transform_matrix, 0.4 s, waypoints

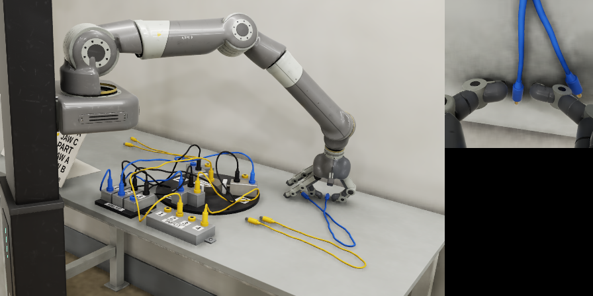R 781 -100 7, 19 26 -95, -73 68 4, 26, tips 0 -26 158, 30 122 160, 0 24 160, -30 125 157. Base. Camera -276 -1301 636, 46 84 -30, 88 -47 6
matrix: -0.651 -0.735 0.190 0.781 -0.690 0.677 0.255 -0.100 -0.316 0.035 -0.948 0.007; gripper: 0.026; thumb: 0.000 -0.026 0.158; index: 0.030 0.122 0.160; middle: 0.000 0.024 0.160; ring: -0.030 0.125 0.157
base: 0.000 0.000 0.000

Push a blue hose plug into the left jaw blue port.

matrix: -0.669 -0.716 0.199 0.778 -0.674 0.697 0.243 -0.101 -0.313 0.028 -0.949 0.003; gripper: 0.027; index: 0.030 0.125 0.156
